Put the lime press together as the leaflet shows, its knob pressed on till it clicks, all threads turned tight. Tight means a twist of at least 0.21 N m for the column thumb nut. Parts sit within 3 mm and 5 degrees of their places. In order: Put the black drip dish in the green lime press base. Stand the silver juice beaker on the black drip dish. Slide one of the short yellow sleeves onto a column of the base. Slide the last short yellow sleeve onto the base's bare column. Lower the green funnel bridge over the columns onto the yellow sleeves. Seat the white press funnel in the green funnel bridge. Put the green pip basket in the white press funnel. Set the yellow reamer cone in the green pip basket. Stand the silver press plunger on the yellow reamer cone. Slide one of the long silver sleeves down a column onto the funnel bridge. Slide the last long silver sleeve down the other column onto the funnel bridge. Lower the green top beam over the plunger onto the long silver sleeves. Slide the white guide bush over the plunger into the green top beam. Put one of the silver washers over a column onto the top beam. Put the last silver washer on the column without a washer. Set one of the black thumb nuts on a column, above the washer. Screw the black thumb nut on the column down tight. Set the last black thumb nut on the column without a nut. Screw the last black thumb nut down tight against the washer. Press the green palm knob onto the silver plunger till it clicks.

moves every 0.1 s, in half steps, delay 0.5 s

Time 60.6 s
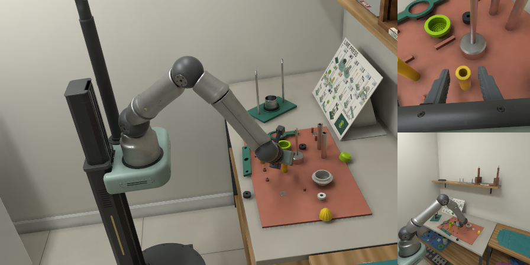C532 R545750588535568564588499453040e470640567

R501434508e476462532
R500408530e465446548
R502394556e458440557
R503396580
R505408598
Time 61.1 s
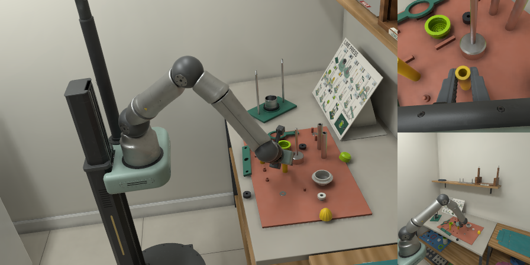C532 R545750588535568564588500453019e470640567

R505422610
R508430616502498500500
R510436618
R512436619
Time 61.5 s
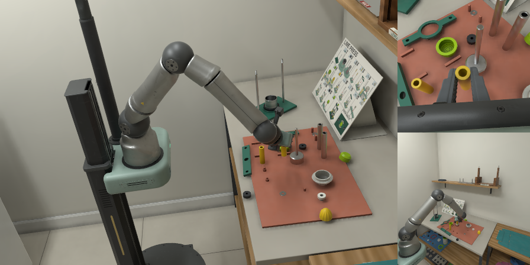C532 R546731594535568564588499453019e462629577

R512438621
R516440621500498500500
R520442621
R522444623
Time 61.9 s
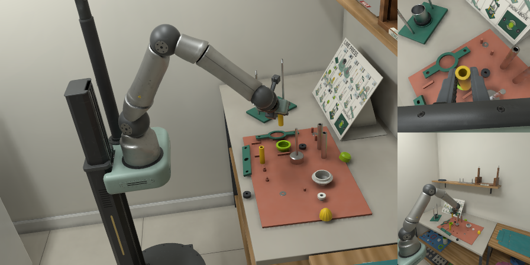C532 R547713618534568564588500453019e454620590

R524446623
R524448623
R527452624
R527456626
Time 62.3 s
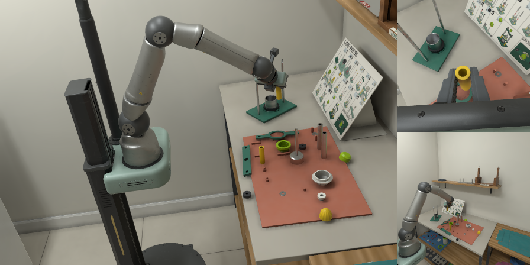C532 R550699644534568565589500454019e451616600

R527468628
R525482629500498500500
R522506621
R521528605
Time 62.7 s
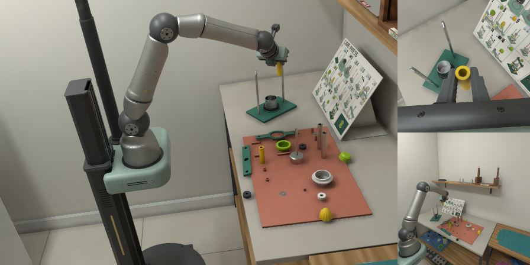C532 R555687671533569565589500454019e454618609

R513540569
R506542534
R503528508
hold
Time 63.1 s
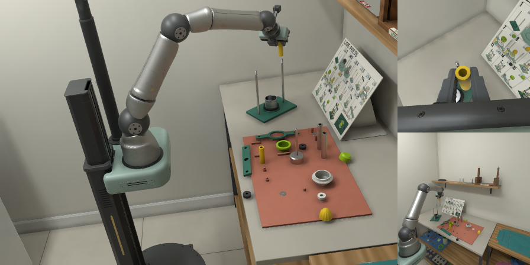C532 R561680700532569565589500455019e462624622

hold
hold
hold
R500504500
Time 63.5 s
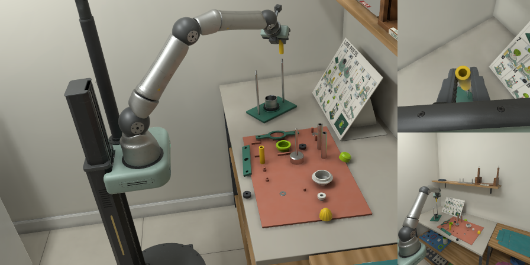C532 R564688716532569565589500455019e469631631

R500508500
R500512500e498500504
R500512500502500500500
R500510500
R500510500
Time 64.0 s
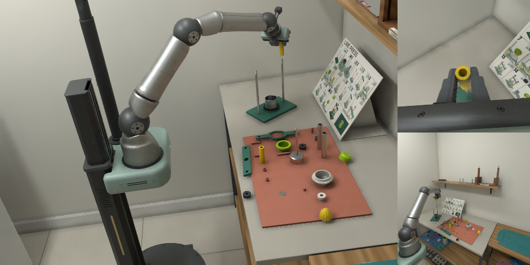C532 R564689716532569565589500455019e469632631

R500512500
R500512500
R500510500
R500514500
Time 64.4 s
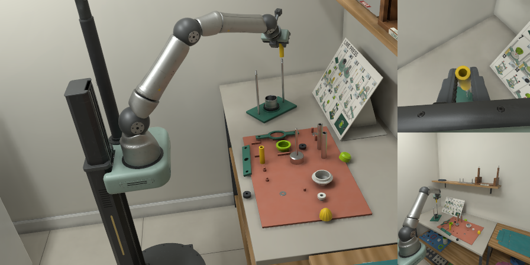C532 R564691716532568566590500455019e469632631

R500518500498500500500
R502502500
R502502500498500502500
hold
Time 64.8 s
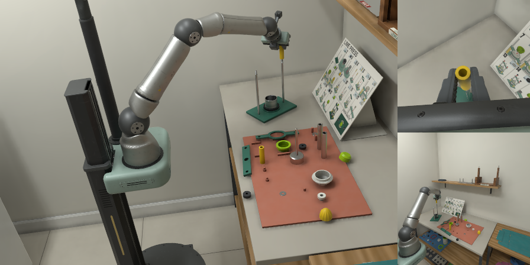C532 R564693716533568566589501455019e470632631

hold
hold
hold
R498504502498500500500
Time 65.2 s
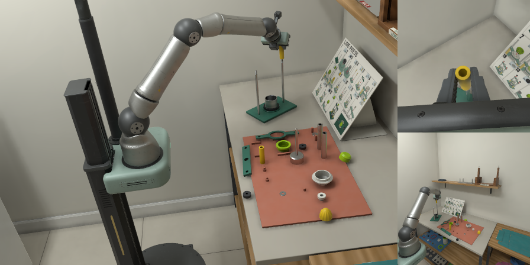C532 R564693716533567566589500455019e470632631

R498508502
R498512502
R498516502498500502500
R498522502
R498526502
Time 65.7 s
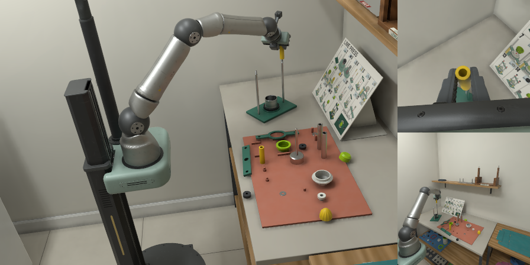C532 R564693716533568566589500455019e470632631

R502502502500500500500
R500502502498500502500
hold
hold
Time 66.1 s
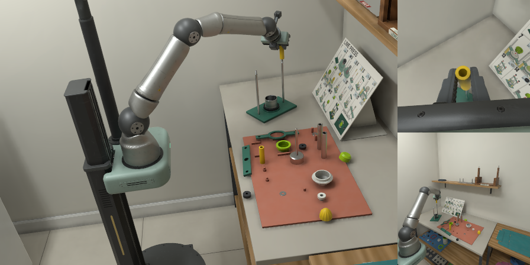C532 R564693716534568565589499455019e470632631

hold
hold
R500502500500500502500
R500504500
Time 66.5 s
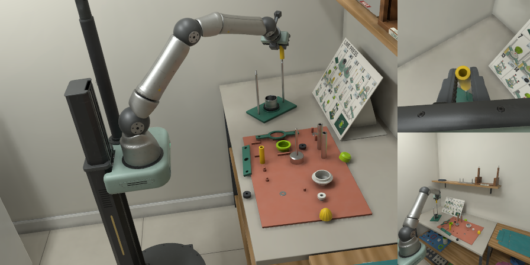C532 R564693716534568565589499455019e469632631

R500506500500498502500
hold
R500508500
hold
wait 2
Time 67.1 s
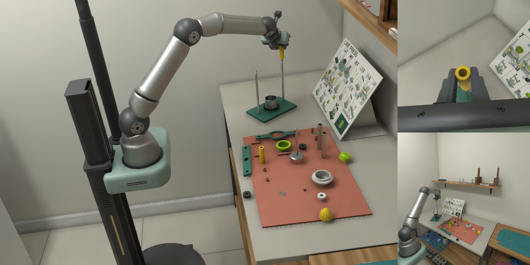C532 R564693716533568565589499455019e470632631

R498508500
R498508502
R500508504
R500508504498500502500
R502508502
hold
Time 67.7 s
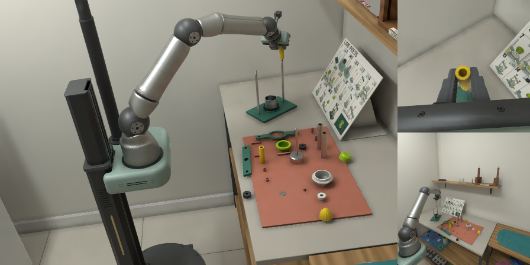C532 R564693716533568566590500455019e470632631

hold
R504508500
R502508498
hold
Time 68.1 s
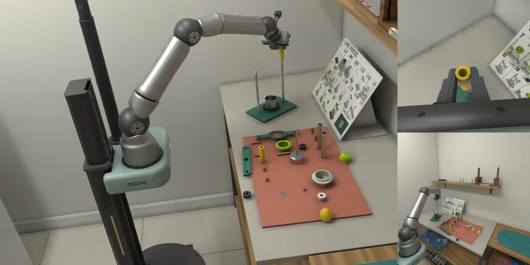C532 R564693716533569565589499455019e470632632

R500508496
hold
R498508498
hold
R496508500
R496508502
